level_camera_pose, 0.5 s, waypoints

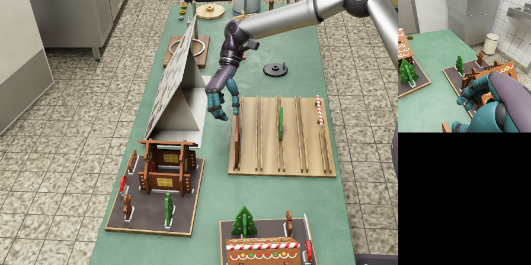R 36 860 1096, 25 87 -43, -83 -4 -56, 26, tips 15 26 125, 24 67 126, 6 67 125, -10 40 66, -22 39 59. Base. Camera 1058, -4 64 76, 100 6 0
R509715524525587457417496444026t500500500i500500500m500500500r500500500l500500500 B500500500

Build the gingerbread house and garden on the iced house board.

R516723553508555417401494487026i500500499r500500499l500500499
